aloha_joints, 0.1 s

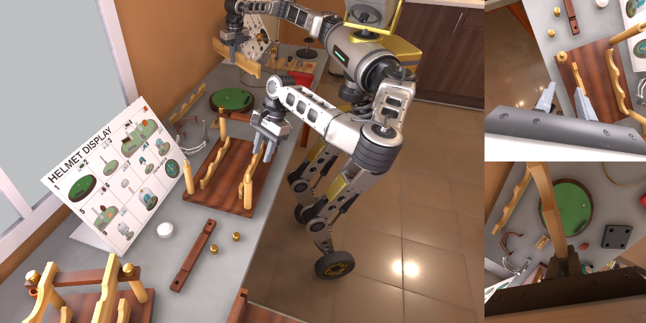R joints 96 69 -83 107 -84 101 104, 409 -335 249, 1 1 -100, -91 -41 -1, 12. L joints 92 56 -88 122 -102 94 -86, 415 230 201, 23 13 -97, 48 -88 0, 38. Torso joints 408. Base. Camera 586 887 785, -12 -73 -67, -99 17 0
[1.601, 0.983, -1.530, 2.131, -1.785, 1.638, -1.502, 0.34, 1.684, 1.208, -1.452, 1.860, -1.468, 1.764, 1.808, 0.11, 0.408, 0.000, 0.000, 0.000]

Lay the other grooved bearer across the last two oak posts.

[1.601, 0.984, -1.529, 2.133, -1.786, 1.637, -1.501, 0.34, 1.685, 1.208, -1.451, 1.860, -1.468, 1.766, 1.809, 0.00, 0.408, 0.008, -0.001, -0.097]
